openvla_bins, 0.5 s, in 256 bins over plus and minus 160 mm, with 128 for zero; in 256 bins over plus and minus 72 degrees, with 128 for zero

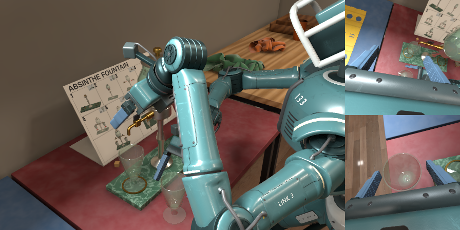R 4 187 848, -43 89 -13, -79 -31 53, 102. L -86 -8 705, -52 45 72, 58 -43 69, 102. Base. Camera 709, -1 -86 -51

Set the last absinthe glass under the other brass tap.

128 128 128 128 128 128 120 128 128 128 128 128 128 235 128 128 128
